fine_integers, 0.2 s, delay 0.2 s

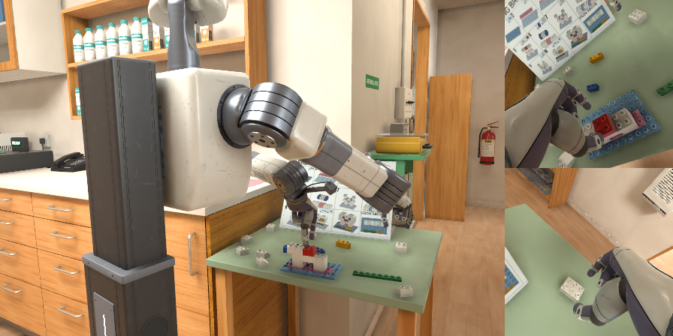R 705 -224 90, 12 7 -99, 44 -90 -1, 32, tips 15 14 124, 15 79 125, 7 44 74, -10 40 66, -21 39 60. L 402 -85 95, 0 -1 -100, -96 -29 0, 28, tips 15 -17 124, 15 -77 125, 6 -44 66, -10 -41 59, -22 -41 53. Base. Camera -473 -663 447, 74 66 -14, 67 -74 -3
70450,-22408,9046,-30159,-6976,-2007,3222,1518,1422,12399,1471,7914,12518,662,4374,7374,-962,4021,6577,-2137,3927,5962,40191,-8519,9534,25194,-18694,88,2832,1536,-1705,12394,1490,-7672,12524,646,-4403,6644,-993,-4148,5856,-2198,-4107,5315,0,0,0

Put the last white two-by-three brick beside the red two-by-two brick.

72411,-23408,3981,-30675,-4913,-2610,3249,1528,1390,12402,1473,7930,12520,663,4374,7384,-973,4001,6574,-2105,3939,5901,46605,627,12361,28693,-12188,740,2843,1541,-1599,12387,1500,-7658,12520,645,-4346,7395,-998,-4073,6332,-2183,-4027,5741,-6,5,1
